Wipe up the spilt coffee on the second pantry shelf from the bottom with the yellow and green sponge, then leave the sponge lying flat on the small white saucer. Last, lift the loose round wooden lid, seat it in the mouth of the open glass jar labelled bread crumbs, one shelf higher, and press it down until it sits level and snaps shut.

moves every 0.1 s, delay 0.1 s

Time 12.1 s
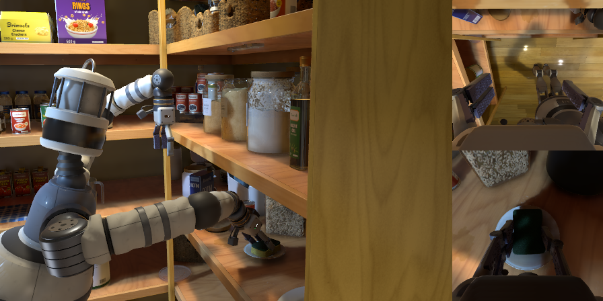C512 R531642569549575545568500427071e486583479 L452568581500600500536500407120e395540602

hold
hold
hold
hold
R493491494 L503508505501502497500
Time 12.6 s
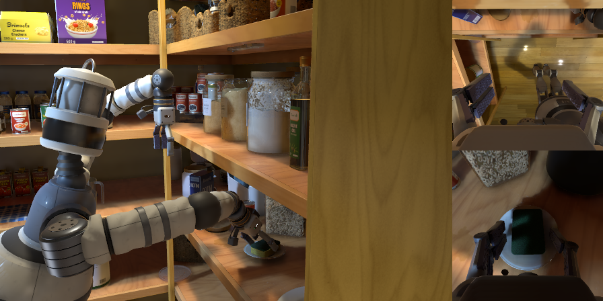C512 R531642569549575545568500427082e486583479 L452568581500600500536500407120e395540602

R485481488 L507517511502505493500
R471477483 L510526517504507489500e489522523
R458479481 L512532520505509485500e489533530
R449483481e500477482 L514535523504510483500e487541533
R447487483e498481488 L514535524504510483500e485544530
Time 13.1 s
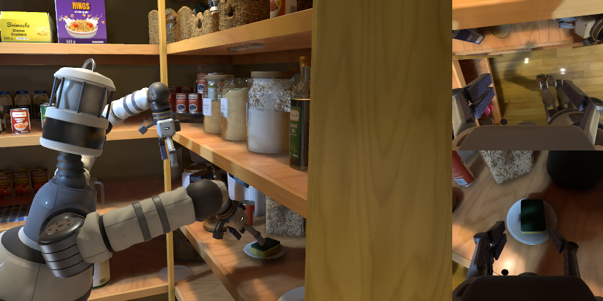C512 R514632561549574546568500427082e487572470 L458582589521598505523500403120e390552614

R447489484e496483494 L515535524503510483500e480542525
R450491485e495484498 L515536523503510483500e475540520
R460492489e495487500 L515535523502511482500
R473496492 L514536523501511482500
R486497496 L515536524500510482500
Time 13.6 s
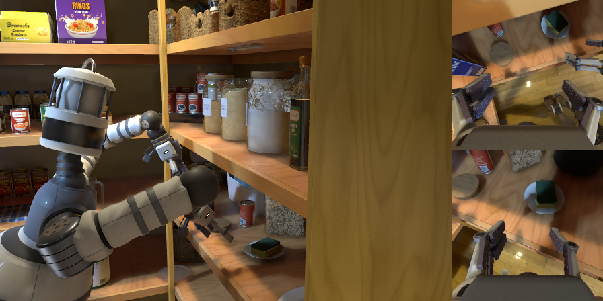C512 R492627555549574546568500427082e486564468 L466600601550587502504500400120e378573624

L514537523500510482500
L514536523500510482500
L514535523499510482500
L513535523498510482500
L511534523497508481500
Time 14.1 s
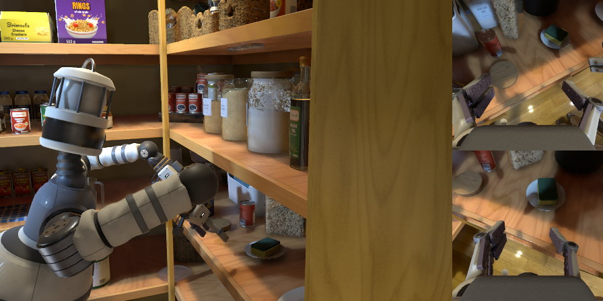C512 R491627554549575545568500427082e485564468 L473618612573568489485500401120e365588624

L507531523497504480500
L503525523497499480500
L497518521497494481500
L494513519498490482500
L493509514499489486500
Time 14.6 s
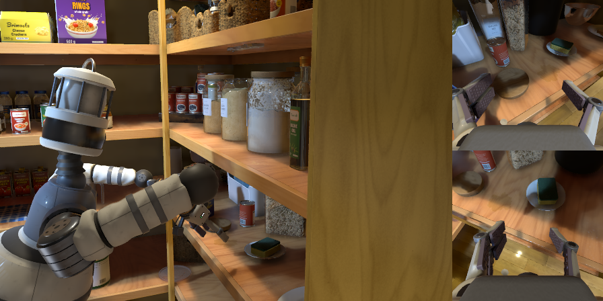C512 R491627554549575545568500427082e485564468 L474630622591539489487500401120e355595622

L493506510499490490500
Re501500500 L494502505499493491500e493497497
L495501505499493492500
L496502505500491495500
L497507504500489498500
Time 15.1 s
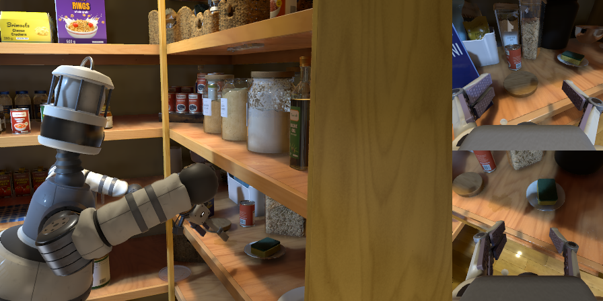C512 R491627554549575545568500427082e485564468 L471631626597524502502499400120e352594620

L498506504501489499500
L499505502500488500500
L502505499499485503500
L505508496498483507500
L508509493497484511500
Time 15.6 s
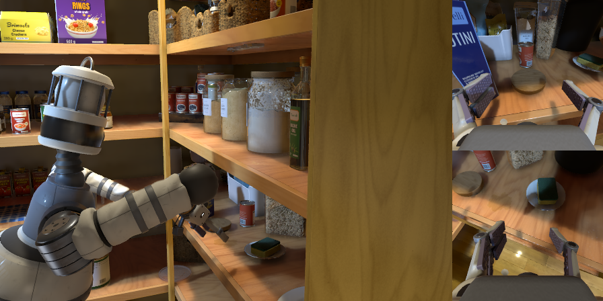C512 R491627554549575545568500427082e485564468 L472634626593527525526499404120e356593622

L509509491496485513500e528509507
L509509490495485514500e532512508
L508509490494486513500
L509504492494487511500
L507505494495489509500
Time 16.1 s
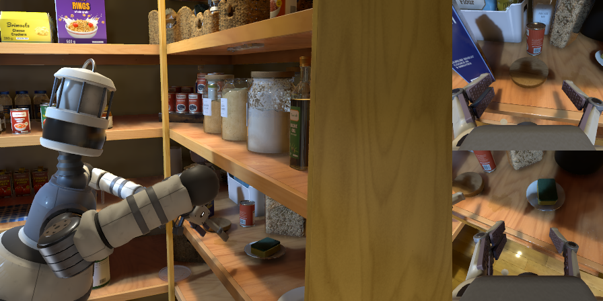C512 R491627554549575545568500427082e486565468 L476638622575549543550500413120e372598626

L504503495497493505500
L501501498499497502500
hold
hold
hold
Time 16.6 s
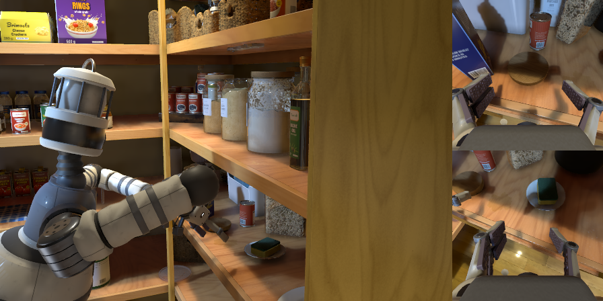C512 R491627554549575545568500427082e486565468 L477639620570554546555500417120e378599626

hold
hold
L508506505500499500500
L517512510500498500500
L523516514499498500500
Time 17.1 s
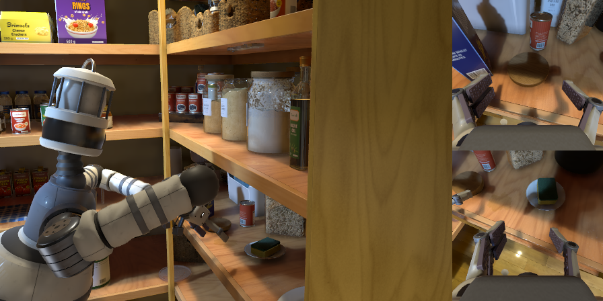C512 R491627554549575545568500427082e486565468 L480641622569554547556500417120e381600626

L525516516
L523512516500499500500
L521508514
L518504512
L514503510e509505498
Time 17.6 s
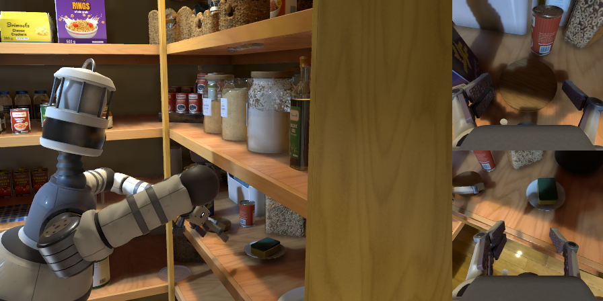C512 R491627554549575545568500427082e486565468 L492647630568555548558500418120e390602625

L508501506
hold
L501499500
L500500500500500500477
hold
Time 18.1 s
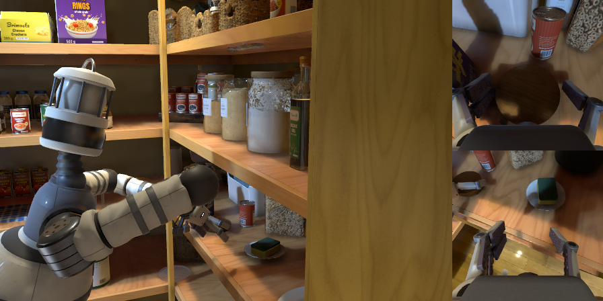C512 R491627554549575545568500427082e486565468 L494647631568555548557500418120e391603625

hold
hold
hold
hold
hold
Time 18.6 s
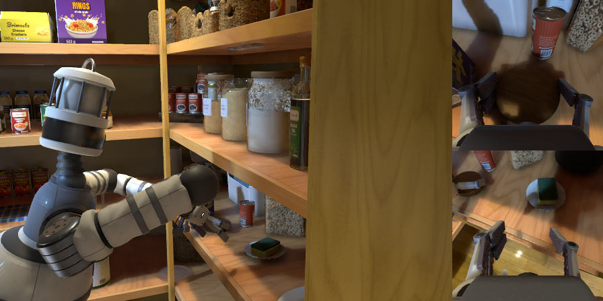C512 R491627554549575545568500427082e486565468 L493647631568555548558500418106e391603625

L501500501
hold
hold
L500500500
hold
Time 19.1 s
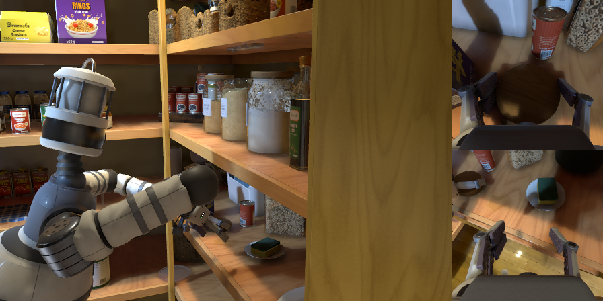C512 R491627554549575545568500427082e486565468 L494647631568555548558500418106e391603625

L496500496500501500500
L489500489500504500500
L485500484500506500500
L485500485500506500500
L489500489500505500514
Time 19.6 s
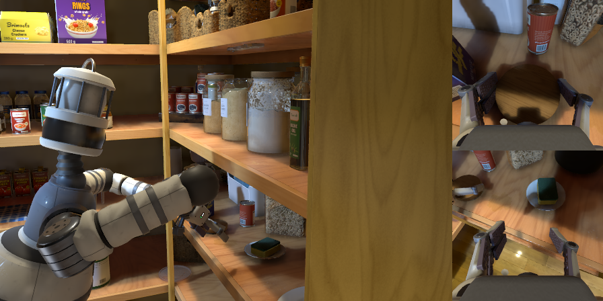C512 R491627554549575545568500427082e486565468 L489647626571555544552500415106e386602625

hold
hold
hold
hold
hold
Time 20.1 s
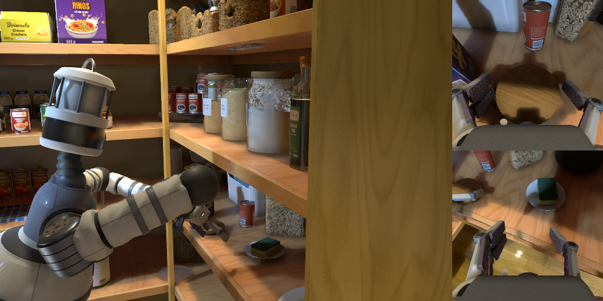C512 R491627554549575545568500427082e486565468 L487647625573555542550500413120e384601626

L500500500502500497500
L501500500505500491500
L500500501507500487500
L500499500508500486500
L501499500509500485500
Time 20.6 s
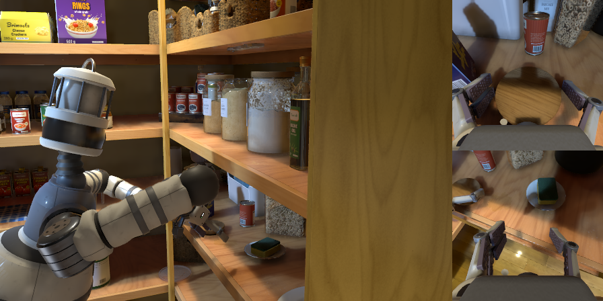C512 R491627554549575545568500427082e486565468 L487647625580540546550500413120e382604625

L501499500509500485500
L501499501508500485500
L501499500508500486500
L501499501509500486500e502517496
L502499500508500487500
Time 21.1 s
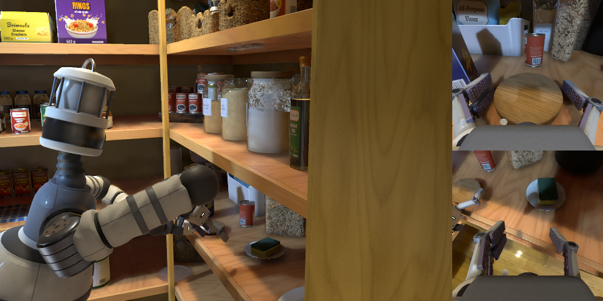C512 R491627554549575545568500427082e486565468 L488646625586511550550500413120e383611624

L501499500506500490500
L501499500503500494500
hold
hold
L499500500500500500460
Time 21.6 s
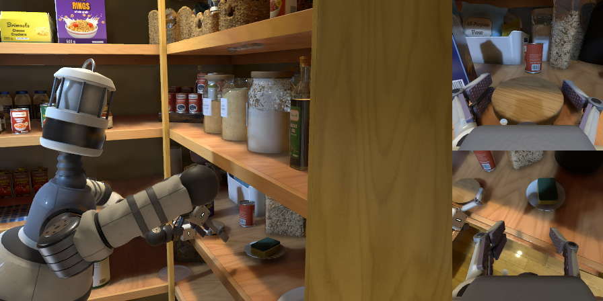C512 R491627554549575545568500427082e486565468 L488646625587500550550499413120e384615623

L499500500500500500460
L500500500500500500460
hold
L500500500500500501460
L500500500500500501460
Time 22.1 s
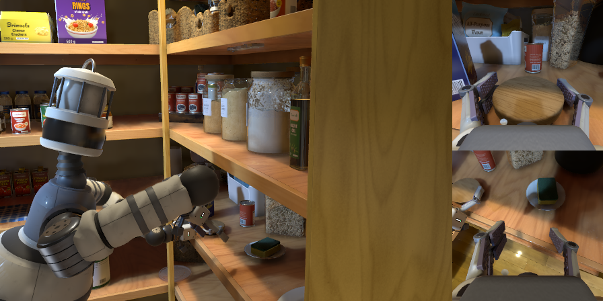C512 R491627554549575545568500427082e486565468 L488646625587500550550500413105e384615623

L500500500500500500490
L500500500500500500490
L500500500500500500490
hold
hold
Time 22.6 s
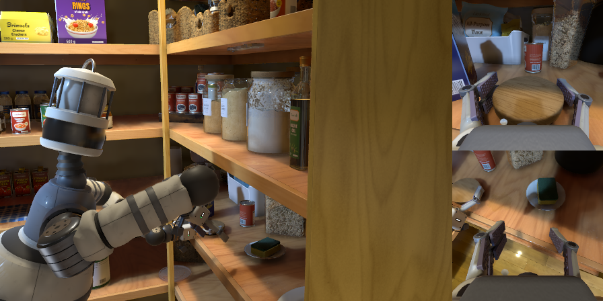C512 R491627554549575545568500427082e486565468 L488646625587500550550499413105e384615623

hold
hold
L498489500499500503500
L495476499497500505500
L491460500495501508500
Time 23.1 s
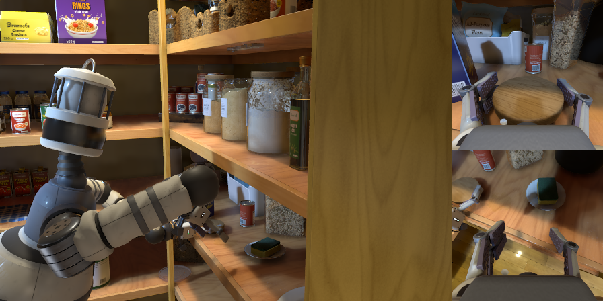C512 R491627555549575545568500427082e486565468 L487642625587504550550500413105e382611624

L487452502495502509500
L483446504495503510500
L480445505494503510500
L478445504494503510500
L475446503494504511500
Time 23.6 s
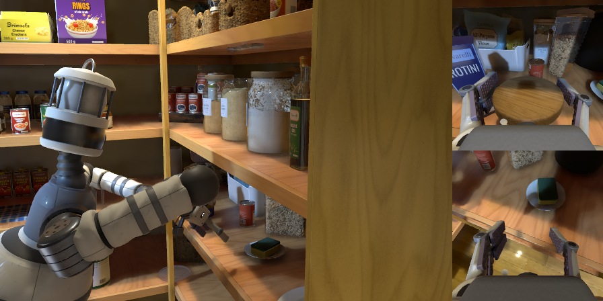C512 R491627554549575545568500427082e486565468 L478616627586525545546500411105e366594625

L471448499494503512500
L467450495494503512500
L465454490495502511500
L465455486495502510500
L471453481496501507500
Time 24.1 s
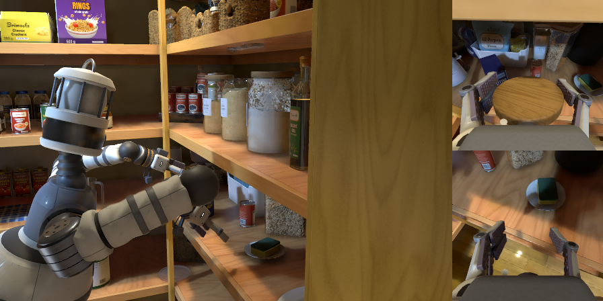C512 R491627554549575545568500427082e486565468 L461591624581545538542500409105e355589622

L478451477498501504500
L488449475500501500500
L495447473502500496500
L499447471503499494500e537477505
L500447470503499493500e535469501
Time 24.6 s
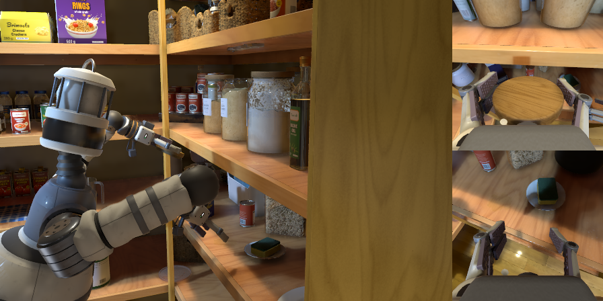C512 R491627554549575545568500427082e486565468 L455566610582544537542500409105e368582625

L501446471503500492500e531466497
L502446472504500492500
L504444475504500491500
L507443479505500490500
L511442486505501488500
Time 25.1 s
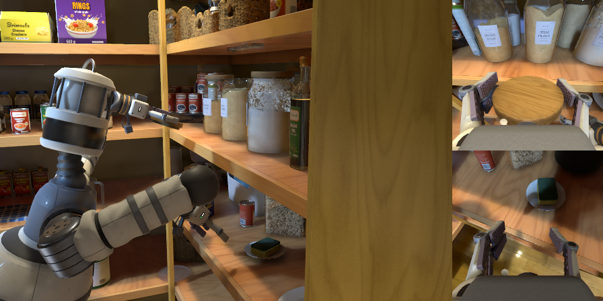C512 R491627554549575545568500427082e486565468 L456538597587531540542500409105e384564621

L515442493505502487500
L519443500506503486500
L523444505506503486500e515490493
L529450509506503486500e517494494
L534460511505503488500e518497495
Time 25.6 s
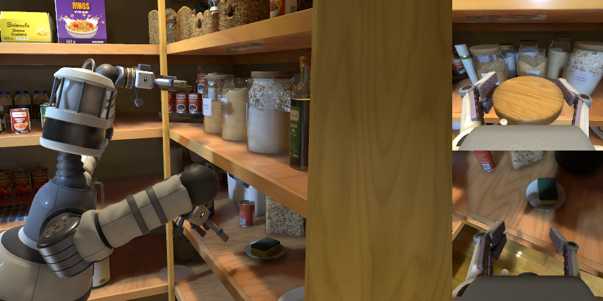C512 R491627554549575545568500427082e486565468 L466509596593508537537500407105e393555615

L537475511503502492500e518500496
L534488510502502495500
L523497507
L512500504
hold
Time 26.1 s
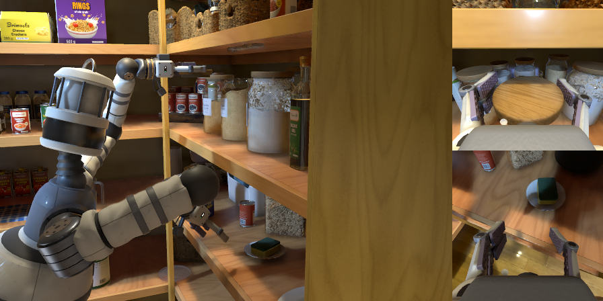C512 R491627554549575545568500427082e486565468 L480502600594500535535500406105e399555613

hold
hold
hold
L500500501
hold
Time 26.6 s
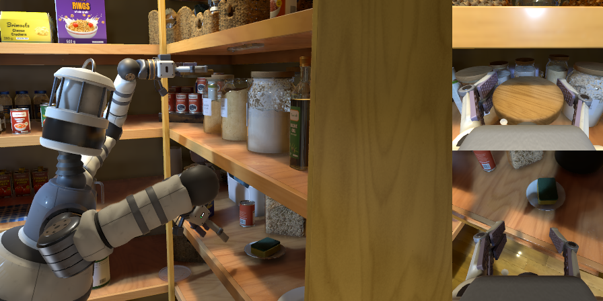C512 R491627554549575545568500427082e486565468 L480503600594500535535500406105e399555614

hold
hold
L510501503
L521501507
L532501511
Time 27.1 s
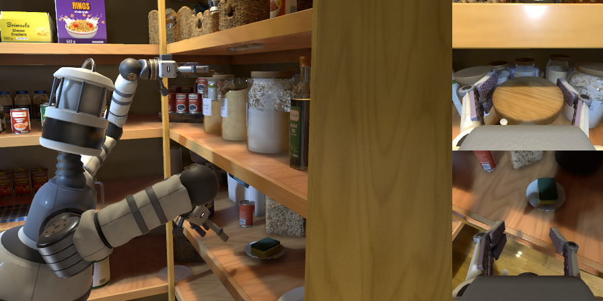C512 R491627554549575545568500427082e486565468 L484503602594501535535500406105e401555613

L536500513
L538500514
L539500514e522503491
L539500513e523502489
L539500513e522500487
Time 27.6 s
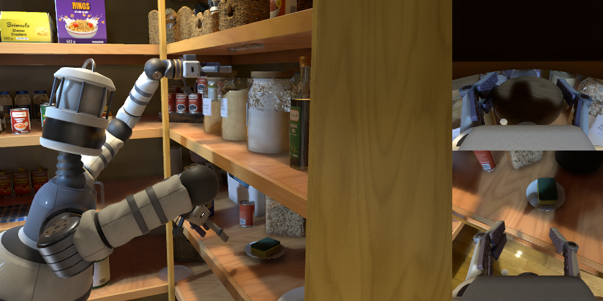C512 R491627554549575545568500427082e486565468 L504503609594501534534500406105e411555608

L532499511e519498487
L525500509
L516500506
L508498502
L502499500
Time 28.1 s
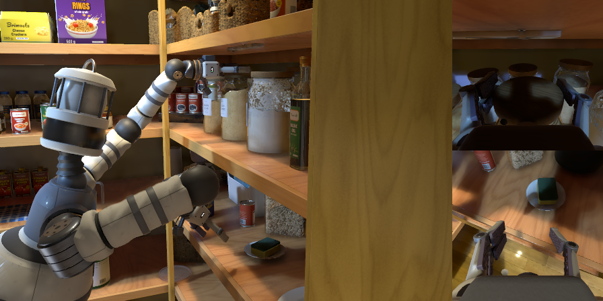C512 R491627554549575545568500427082e486565468 L516503613594500535535500406105e418554603

hold
hold
hold
hold
hold
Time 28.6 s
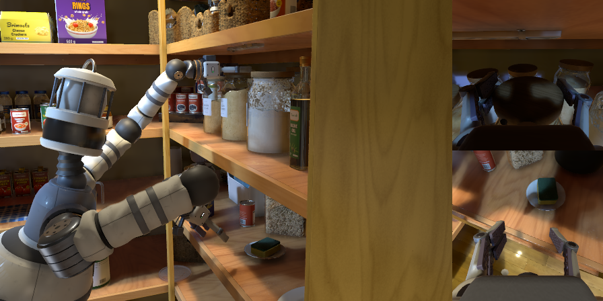C512 R491627554549575545568500427082e486565468 L516503613594500535535500406105e418554603

hold
hold
hold
L500502499
L500504498
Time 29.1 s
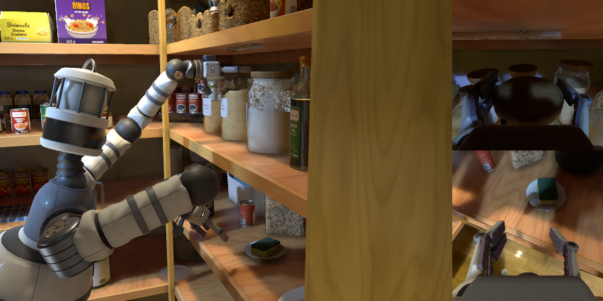C512 R491627554549575545568500427082e486565468 L516503613594500535535500406105e418554603

L500506499
L500507500
L500506500
L500504500
hold
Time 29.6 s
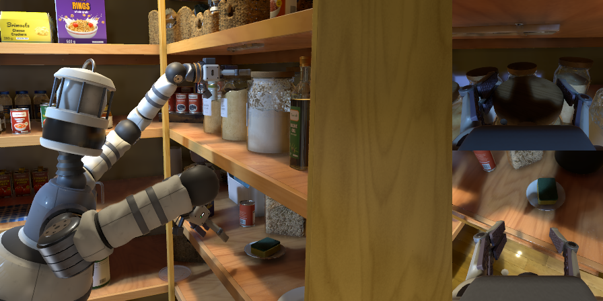C512 R491627554549575545568500427082e486565468 L515505612594499534534501406105e417556605

hold
hold
hold
L500503500
L500505500
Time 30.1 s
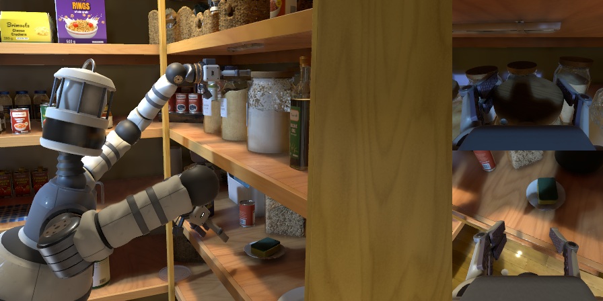C512 R491627554549575545568500427082e486565468 L515506612594500535535500406105e417556605

L500507500
L501508500
hold
L502508501
hold
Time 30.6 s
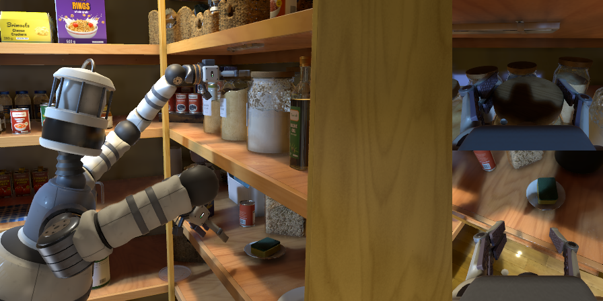C512 R491627554549575545568500427082e486565468 L515506612594499535535499406105e417556606

hold
L502507501
L502506501
L502505501
L502504501
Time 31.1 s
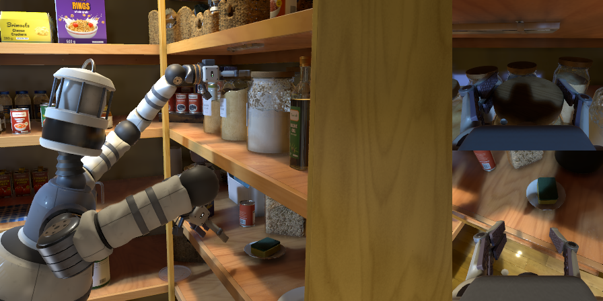C512 R491627554549575545568500427082e486565468 L515506612594499535535500406105e417556606

hold
L502504501500500501515
hold
hold
hold
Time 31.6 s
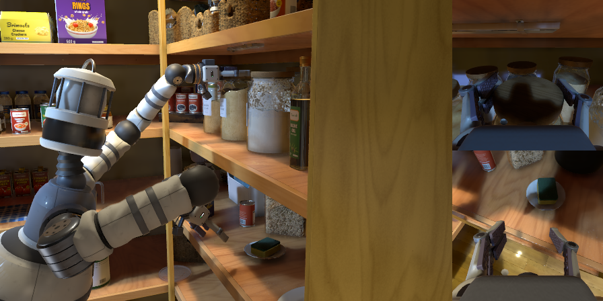C512 R491627554549575545568500427082e486565468 L515506612594499535535500406105e417556606

hold
L501500501
hold
hold
hold
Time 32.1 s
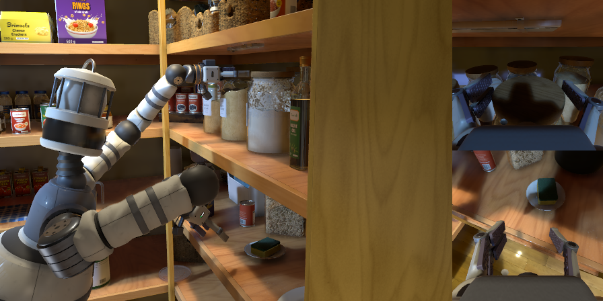C512 R491627554549575545568500427082e486565468 L515507612594500535535500406120e417556606

hold
L500501500
L496501498
L489501496
L478500492
